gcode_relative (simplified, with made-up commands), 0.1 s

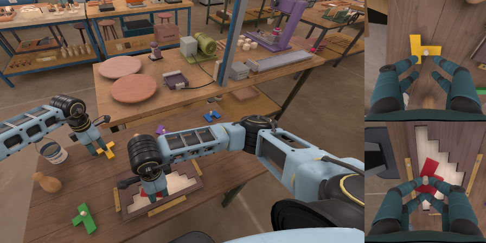R 319 -19 76, 0 -1 -100, 100 -1 0, 6, tips 19 -10 130, 19 12 131, -19 5 130, -19 -5 130. L 565 159 63, 0 0 -100, -94 -34 0, 26, tips 19 21 131, 19 -21 131, -19 -21 131, -19 21 131. Base. Camera 127 -28 606, 61 -24 -75, -37 -93 0

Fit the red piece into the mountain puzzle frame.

T1 G91 G1 X1.1 Y14.1 Z-3.4 A-0.1 B-0.1 C6.7 S0.0
T2 G91 G1 X0.0 Y0.3 Z-0.1
